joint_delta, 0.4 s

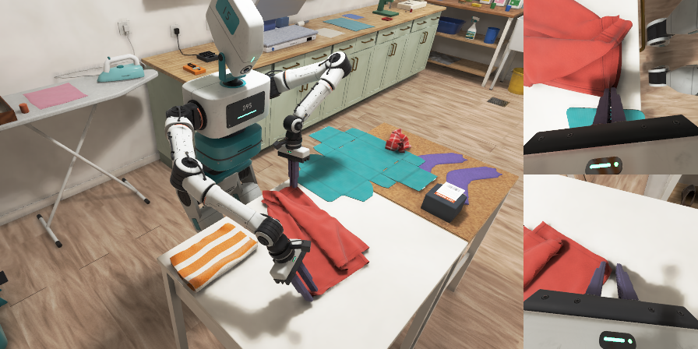R joints 89 36 -107 52 -68 46 -4, 716 -285 174, 45 27 -85, 25 -95 -17, 25. L joints 120 23 -128 132 83 -51 16, 345 82 184, 18 -8 -98, -98 -1 -18, 3. Torso joints 322. Base. Camera 1058 -896 1099, -55 60 -59, 72 69 3

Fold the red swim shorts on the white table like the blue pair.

R483503526457527516447500 L500500500499503500498497 B500500500
